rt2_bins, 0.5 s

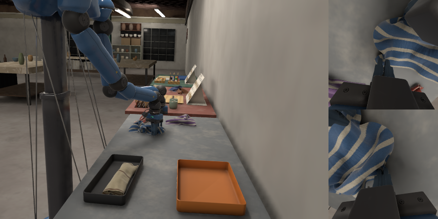R 389 219 814, 0 0 -100, 89 -45 0, 4. L 415 348 834, 0 0 -100, -100 -10 0, 6. Base. Camera 523 -1439 1342, -4 97 -22, 100 5 4

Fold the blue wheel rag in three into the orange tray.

0 127 124 141 127 122 139 240 127 127 139 128 122 123 240 128 128 128
